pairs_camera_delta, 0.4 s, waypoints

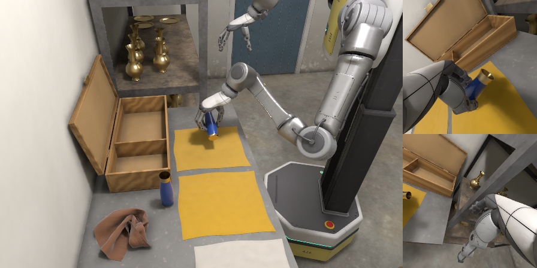R 146 -364 1224, 1 79 61, -98 -13 18, 104, tips 9 -10 133, 25 112 135, 7 113 135, -11 113 131. L 34 -36 1115, 0 82 57, 99 -10 14, 34, tips 14 -24 134, 25 -71 136, 6 -76 135, -11 -74 131. Base. Camera 742, 0 -79 -61

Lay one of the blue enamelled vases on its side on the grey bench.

R: position x=+0 y=+0 z=+0 rotation rx=+0.0 ry=+0.0 rz=+0.1 | L: position x=+12 y=+36 z=-2 rotation rx=-13.6 ry=+3.1 rz=-0.8 grip=-15 thumb thumb_x=+0 thumb_y=-17 thumb_z=-4 index index_x=-1 index_y=+9 index_z=-3 middle middle_x=+0 middle_y=+4 middle_z=-1 ring ring_x=+0 ring_y=+2 ring_z=+0
